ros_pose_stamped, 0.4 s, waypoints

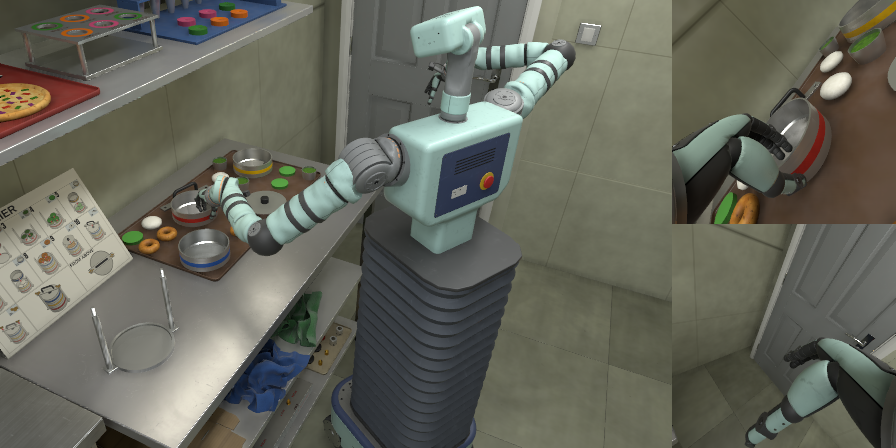R 458 -384 1169, 22 27 -94, 77 -63 0, 81, tips 13 -10 103, 18 89 104, 3 90 105. L 564 418 911, 23 4 -97, -96 -17 -23, 30, tips 13 -18 105, 18 -61 106, 3 -60 105. Base. Camera -814 947 1884, 65 -49 -57, -58 -82 4
right_pose: {position: {x: 0.4575, y: -0.3837, z: 1.1691}, orientation: {x: -0.890, y: -0.421, z: -0.157, w: 0.075}}
right_gripper: {position: 0.0806}
right_thumb: {thumb_x: 0.0126, thumb_y: -0.0103, thumb_z: 0.1033}
right_index: {index_x: 0.0178, index_y: 0.0890, index_z: 0.1043}
right_middle: {middle_x: 0.0034, middle_y: 0.0896, middle_z: 0.1053}
left_pose: {position: {x: 0.5643, y: 0.4184, z: 0.9112}, orientation: {x: -0.760, y: 0.640, z: -0.076, w: 0.087}}
left_gripper: {position: 0.0299}
left_thumb: {thumb_x: 0.0126, thumb_y: -0.0180, thumb_z: 0.1046}
left_index: {index_x: 0.0177, index_y: -0.0606, index_z: 0.1056}
left_middle: {middle_x: 0.0030, middle_y: -0.0604, middle_z: 0.1054}
base: {forward: 0.0000, left: 0.0000, turn_left: 0.000}

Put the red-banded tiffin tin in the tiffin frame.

right_pose: {position: {x: 0.4579, y: -0.3839, z: 1.1688}, orientation: {x: -0.890, y: -0.421, z: -0.156, w: 0.076}}
left_pose: {position: {x: 0.5647, y: 0.4179, z: 0.9025}, orientation: {x: -0.760, y: 0.640, z: -0.076, w: 0.088}}
left_thumb: {thumb_x: 0.0127, thumb_y: -0.0181, thumb_z: 0.1046}
left_index: {index_x: 0.0180, index_y: -0.0608, index_z: 0.1054}
left_middle: {middle_x: 0.0030, middle_y: -0.0599, middle_z: 0.1052}
base: {forward: 0.0000, left: -0.0001, turn_left: 0.000}
